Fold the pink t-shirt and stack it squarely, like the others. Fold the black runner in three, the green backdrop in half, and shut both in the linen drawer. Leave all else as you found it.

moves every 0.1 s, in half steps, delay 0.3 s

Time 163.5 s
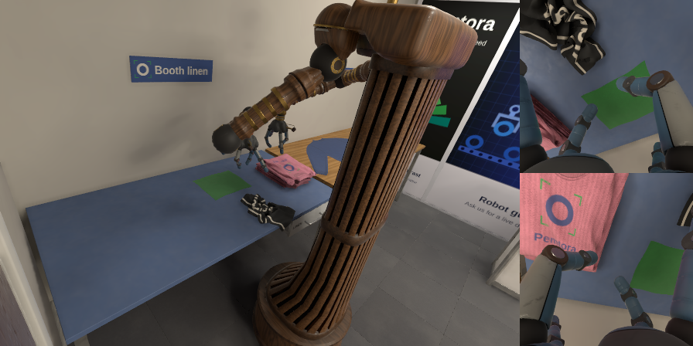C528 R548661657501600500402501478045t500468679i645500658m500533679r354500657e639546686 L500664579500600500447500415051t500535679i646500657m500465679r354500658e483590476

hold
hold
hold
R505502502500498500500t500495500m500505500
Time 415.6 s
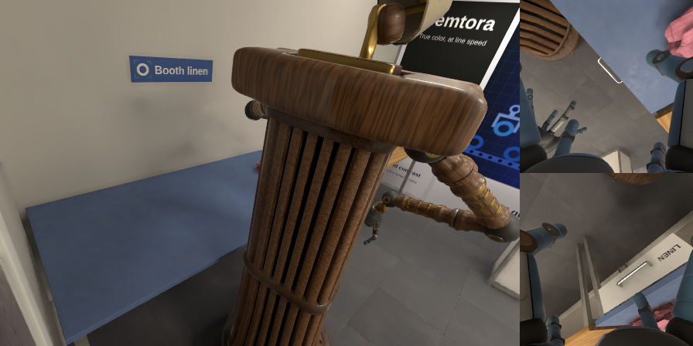C528 R663718533474593528437462568159t500411679i646500657m500590679r354500657e728617428 L606662580500600500427500568160t500590679i646500657m500410679r354500658e505594606

done
